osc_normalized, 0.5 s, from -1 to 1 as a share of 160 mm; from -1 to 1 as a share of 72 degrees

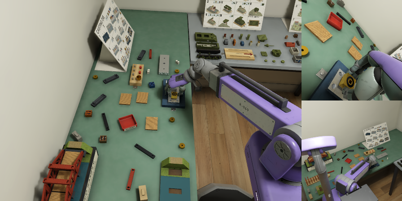R 397 -461 61, 1 -13 -99, 100 1 1, 26, tips 14 25 122, 23 66 123, 6 66 123, -8 29 64, -17 31 56. Base. Camera 473 401 975, 3 -66 -75, -100 -7 2

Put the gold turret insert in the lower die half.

[-0.010, -0.009, -0.020, 0.000, 0.003, -0.002, 0.76, 0.000, 0.000, 0.000, 0.000, 0.000, 0.000, 0.000, 0.000, 0.000, 0.000, 0.000, 0.000, 0.000, 0.000, 0.000, 0.000, 0.000, 0.000]
